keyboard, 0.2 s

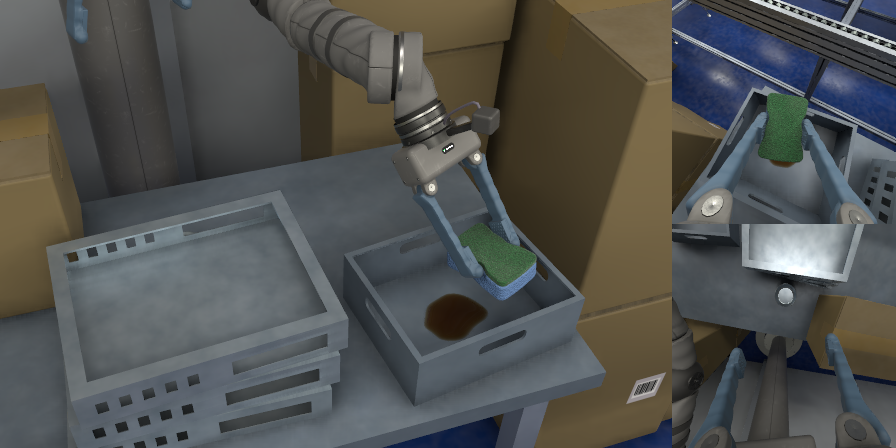R -247 434 858, 0 100 0, -78 0 -62, 124. L 187 652 671, 47 76 -45, -76 10 -64, 49. Camera 797, 0 67 74, 100 0 0

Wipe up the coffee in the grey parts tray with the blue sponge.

L> r1 w6 k1 j3 x2
